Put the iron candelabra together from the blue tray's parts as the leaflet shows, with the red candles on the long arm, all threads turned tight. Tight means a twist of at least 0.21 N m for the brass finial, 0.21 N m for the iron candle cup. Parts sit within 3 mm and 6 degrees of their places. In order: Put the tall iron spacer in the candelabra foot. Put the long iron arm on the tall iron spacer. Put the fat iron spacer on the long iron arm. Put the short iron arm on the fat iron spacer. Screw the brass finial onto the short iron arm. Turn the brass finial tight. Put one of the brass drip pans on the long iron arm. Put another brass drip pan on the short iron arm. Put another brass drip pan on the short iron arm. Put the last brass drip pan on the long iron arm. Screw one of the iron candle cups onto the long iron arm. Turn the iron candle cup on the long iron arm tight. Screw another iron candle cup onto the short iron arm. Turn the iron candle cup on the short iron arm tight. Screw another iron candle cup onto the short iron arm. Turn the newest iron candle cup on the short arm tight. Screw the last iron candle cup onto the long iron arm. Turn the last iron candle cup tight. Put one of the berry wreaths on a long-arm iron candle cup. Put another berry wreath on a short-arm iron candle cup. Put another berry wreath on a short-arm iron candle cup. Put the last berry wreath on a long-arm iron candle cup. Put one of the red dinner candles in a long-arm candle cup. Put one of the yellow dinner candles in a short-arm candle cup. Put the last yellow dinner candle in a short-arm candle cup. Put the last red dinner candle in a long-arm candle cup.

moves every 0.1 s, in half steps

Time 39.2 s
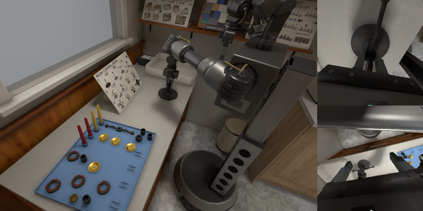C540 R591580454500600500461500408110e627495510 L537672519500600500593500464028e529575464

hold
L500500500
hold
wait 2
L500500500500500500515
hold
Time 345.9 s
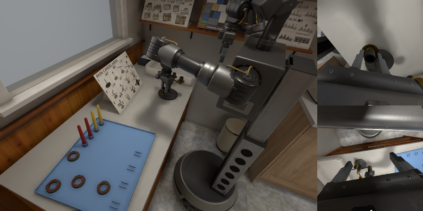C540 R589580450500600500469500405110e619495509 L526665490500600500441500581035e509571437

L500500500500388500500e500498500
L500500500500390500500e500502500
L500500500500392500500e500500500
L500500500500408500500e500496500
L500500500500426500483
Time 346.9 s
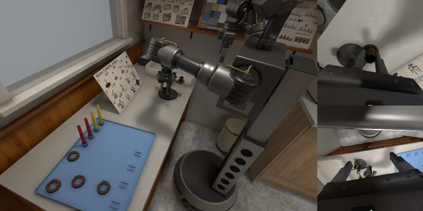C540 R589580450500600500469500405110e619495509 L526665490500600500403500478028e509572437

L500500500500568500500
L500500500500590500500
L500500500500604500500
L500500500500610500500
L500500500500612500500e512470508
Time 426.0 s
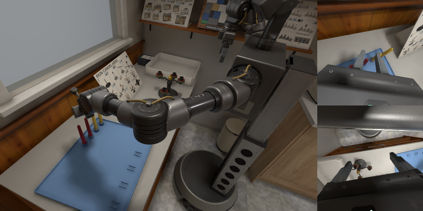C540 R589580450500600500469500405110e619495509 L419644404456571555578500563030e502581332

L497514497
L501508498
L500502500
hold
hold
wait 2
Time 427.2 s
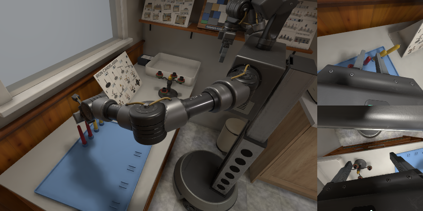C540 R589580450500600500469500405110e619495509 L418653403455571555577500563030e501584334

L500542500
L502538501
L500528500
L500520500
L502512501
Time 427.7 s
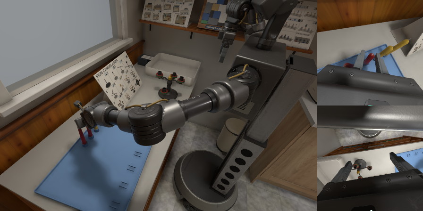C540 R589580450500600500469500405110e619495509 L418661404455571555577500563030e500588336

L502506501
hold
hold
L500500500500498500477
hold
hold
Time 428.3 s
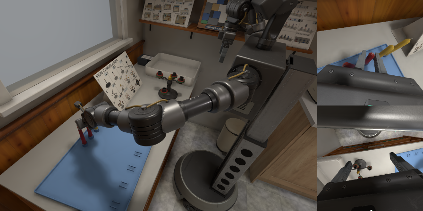C540 R589580450500600500469500405110e619495509 L418662403455571554577500564017e500588336

hold
hold
hold
L502484501
L502468501
L509452495500502500500
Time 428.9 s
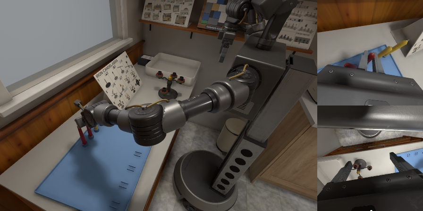C540 R588580450500600500469500405110e619495509 L419659404455571554577500564014e500587335

L521444492500504500500
L542434495500506500500
L560430503500506500500
L573436522500508500500
L579444544501508498500
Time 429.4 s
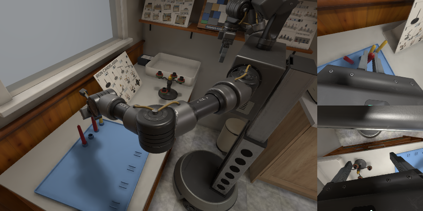C540 R589580450500600500469500405110e619495509 L430643404457571556580501560014e506580325

L579456564501508498500
L577466577500510500500
Re500502500 L575476582500510500500e486484520
L573480586500508500500
L570484589500508500500
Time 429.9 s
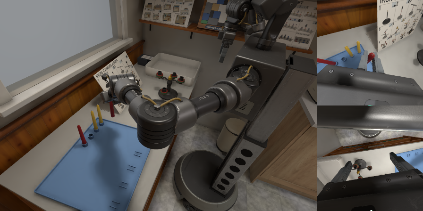C540 R589580450500600500469500405110e619495509 L451634423461570559584501554014e505577327

L569486590501508498500
L567488590501508498500
L567488590500510500500
L569488590500510500500e466478575
L569486590500508500500e469476578
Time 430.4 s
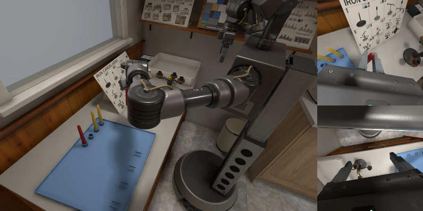C540 R588580450500600500469500405110e619495509 L468631447466571562588500548014e497574342

L569486590500508500500
L569488590500508500500
L569488590500508500500
L568488588500508500500
L569486590500508500500e490470605
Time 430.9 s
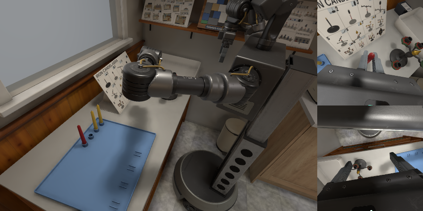C540 R589580450500600500469500405110e619495509 L487628470471571564591500541014e491569366

L567486590500508500500
L569486590500508500500
L568490588500508500500
L570488589500508500500
L568486588500508500500
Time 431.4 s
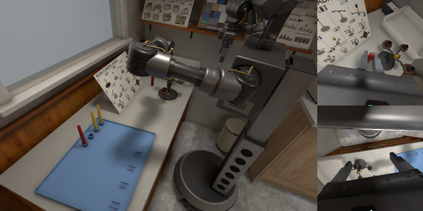C540 R589580450500600500469500405110e619495509 L505624494476571566594500534014e492563395

L568486588500508500500e528480603
L568486588500508500500e534480599
L568486588500508500500e540484597
L568488588500508500500e543492594
L567488590502508501500e547492589
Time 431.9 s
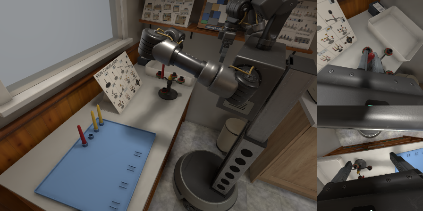C540 R589580450500600500469500405110e619495509 L523621517480571567596500528014e501559421

L568488588502508501500
L570488589500508500500
L570492589500508500500
L567502585502508501500
L559512577502508501500
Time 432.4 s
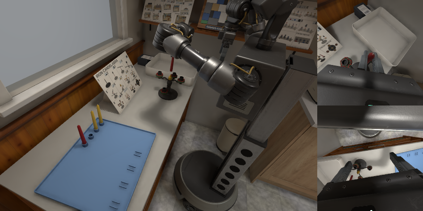C540 R589580450500600500469500405110e619495509 L541620541485571569598500521014e517559443

L547524561
L531532543500504500500
L516532523502504501500
L506530507
L500522500501502498500
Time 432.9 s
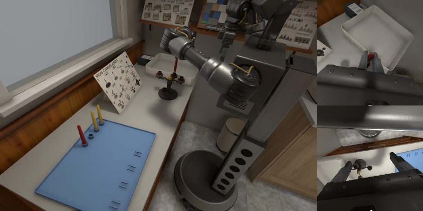C540 R589580450500600500469500405110e619495509 L548627551488571570599501517014e524565451

L498512499
L500504500
hold
hold
hold
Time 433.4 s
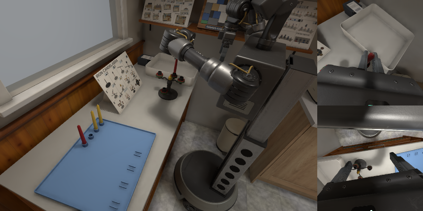C540 R589580450500600500469500405110e619495509 L548629551489571570599500516014e524567451

hold
L498502499
hold
L500506500
L500508500
L500510500
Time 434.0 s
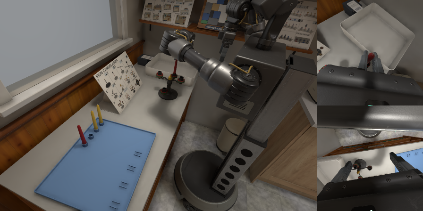C540 R589580450500600500469500405110e619495509 L548630551489571570599500516014e523567451

L500510500
L500510500
L500510500
L500510500
L500512500
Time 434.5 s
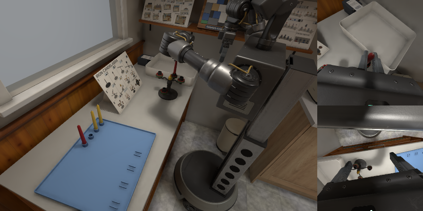C540 R589580450500600500469500405110e619495509 L548633551489571569599500516014e523569452

L500512500
L500510500
L500510500
L500510500
L500508500
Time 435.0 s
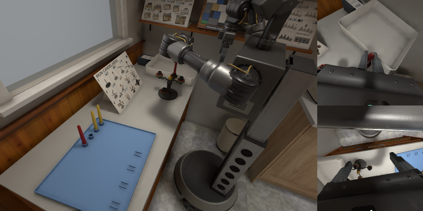C540 R589580450500600500469500405110e619495509 L548636551489571569599500516014e523571452

hold
hold
L498502499500500500515
hold
hold
L500502500
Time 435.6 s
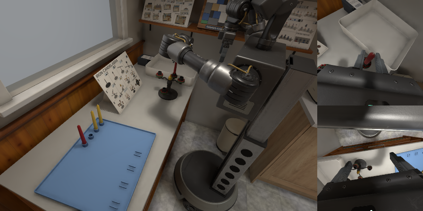C540 R589580450500600500469500405110e619495509 L548636551489571570599500516029e523572452

hold
hold
L501496492
L504488477
L505480460500498500500
L505474445e477470474
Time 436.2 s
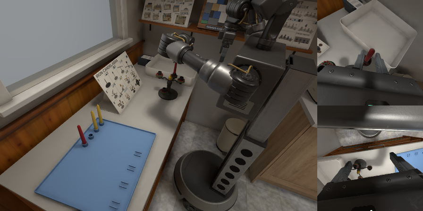C540 R589580450500600500469500405110e619495510 L549634547488571570599500517029e521570449

L494474431500496500500e470464464
L472478421500494500500e459468451
L450488416500492500500e447484437
L431496414498490499500
L421502418498490499500
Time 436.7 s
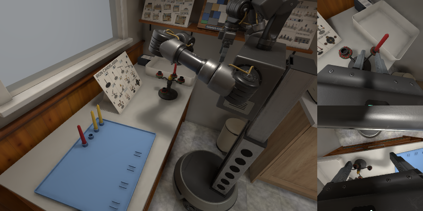C540 R589580450500600500469500405110e619495510 L540629526484571569597500523029e509564435

L415504422500490500500
L413508421500490500500
L412508423499490502500
L413508426497488501500e462502408
L412510427498488499500e467504404
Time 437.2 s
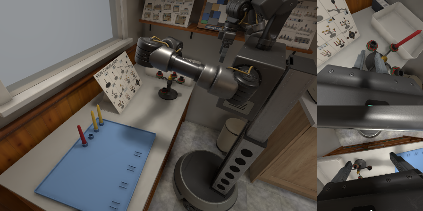C540 R589580450500600500469500405110e619495510 L517631506477571567595500532029e496566412

L412510427500490500500
L411508425500490500500
L412508423500490500500
L412510423500490500500
L413508426500490500500e494512407
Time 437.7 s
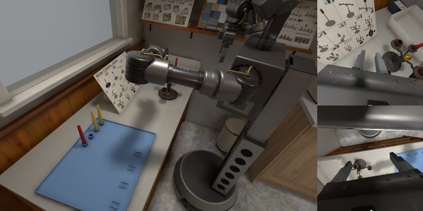C540 R589580450500600500469500405110e619496510 L493633486471571565592500540029e490570385

L412508427500490500500
L414508428500490500500
L413508426500490500500
L411508425500490500500
L413508426500488500500e512506435
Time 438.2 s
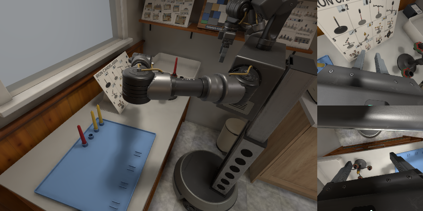C540 R589580450500600500469500405110e619495510 L470636467466571562588500548029e491574362

L413508426500488500500
L411508425499490502500
L413508426499490502500
L413508426500490500500
L413510426500490500500
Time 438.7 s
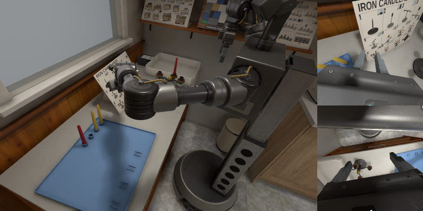C540 R589580450500600500469500405110e619496509 L447638447460571558583500556029e494577349

L417512427500490500500e511504472
L423514432500490500500e506506483
L435516444502490501500e503510488
Re503500499 L452524461e502510496
L472526479499496502500e499510497
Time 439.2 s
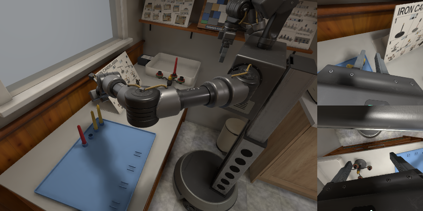C540 R589580450500600500469500405110e618495509 L428642431456571555578499563029e496579344

L489522491
L499512497500498500500
hold
L500502500
hold
hold
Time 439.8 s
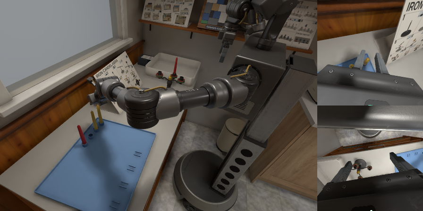C540 R589580450500600500469500405110e619495509 L427646430455571555577500564029e496580345

hold
hold
L500508500
L498518499
L498532499
L498540499
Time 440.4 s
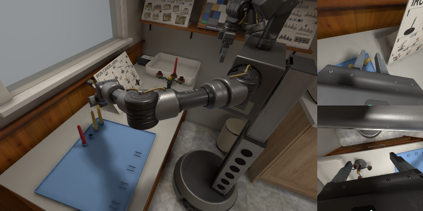C540 R589580450500600500469500405110e619495509 L426651430455571554577500564029e495582345

L500546500
L500542500
L500536500
L502530501
L502520501
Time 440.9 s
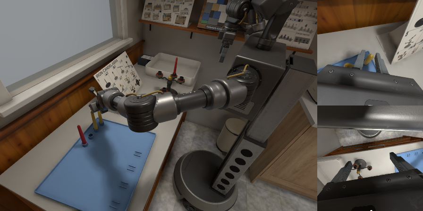C540 R589580450500600500469500405110e619495509 L426661430455571555577500564029e495587347

L500514500
L500506500
hold
hold
L500500500500500500478
hold
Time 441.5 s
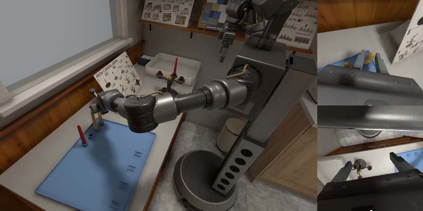C540 R589580450500600500469500405110e619495509 L426662430455571555577500564029e495589347

hold
hold
hold
hold
L500484500
L502466501
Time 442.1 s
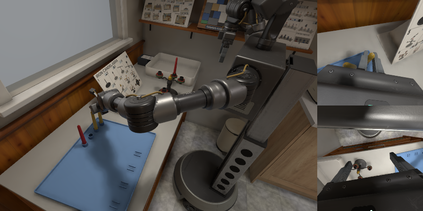C540 R589580450500600500469500405110e619495509 L426661430455571555577500564014e495588347

L505446504
L512436512500502500500
L529432533500504500500
Re501500498 L547438552500506500500e495464511
L561446569498506499500
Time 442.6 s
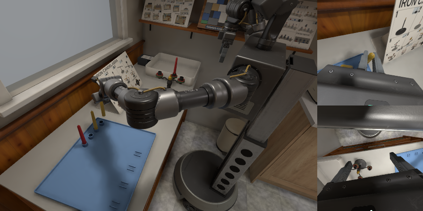C540 R589580450500600500469500405110e619495509 L432645436456570556579500562014e495580346

L567454576498506499500
L571462580500506500500
L573466581500506500500
L574470584500506500500
L574470584500506500500e488472560
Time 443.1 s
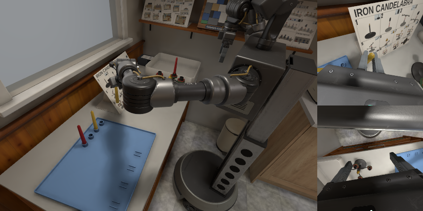C540 R589580450500600500468500405110e619495509 L451635457459571558582500558014e492575357

L575472582500506500500
L574468584500508500500
L574468584500508500500
L573472581501506498500
L573472581500506500500
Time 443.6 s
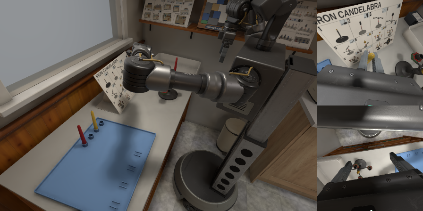C540 R589580450500600500469500405110e620496509 L470628478463571560585500553014e490568376

L574470584500506500500
L576468585500506500500e511464593
L575470582500506500500e517462593
L575468582500506500500
L573472581500506500500
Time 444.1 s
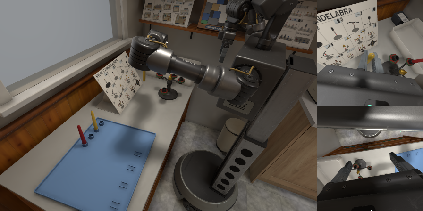C540 R589580450500600500469500405110e619495509 L490620500466571562588500548014e493560400

L573470581500506500500
L575470582500506500500
L574472579500506500500
L570476578500506500500
L560486567
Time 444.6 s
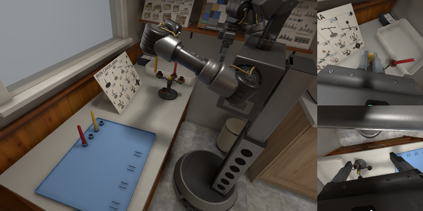C540 R589580450500600500469500405110e619495509 L509613521469571563590500543014e504554423

L547498552502504501500
L528510530
L516518514e510506518
L503516503
L500510500
